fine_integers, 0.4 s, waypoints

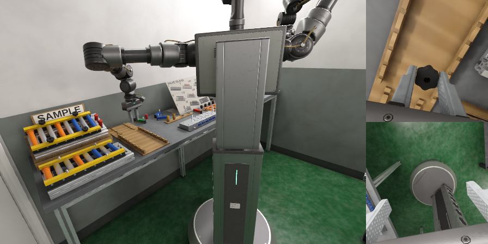R 316 -284 423, 0 0 -100, -62 -78 0, 110. L 112 583 138, 1 0 -100, -90 44 -1, 31. Base. Camera -872 95 525, 91 17 -38, 16 -99 -7
31642,-28392,42266,-29667,10309,4,11000,11250,58299,13779,-16620,26628,-89,3080,0,0,0

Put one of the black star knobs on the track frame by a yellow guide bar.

31648,-28371,42254,-29670,10305,-2,11000,-1525,66028,13721,-22158,22271,-57,12,-12,0,-5
